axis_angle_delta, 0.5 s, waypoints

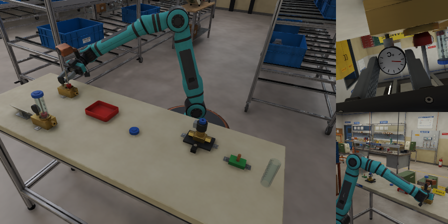R 376 -726 79, 90 -28 -33, 29 96 -1, 38. Base. Camera 1328 -41 620, -82 -10 -57, -15 99 5

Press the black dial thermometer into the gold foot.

position: 0.1 0.0 -1.4; rotation: 0.64 0.77 0.09 0.7; gripper: 0.1
base: 0.0 0.0 0.0
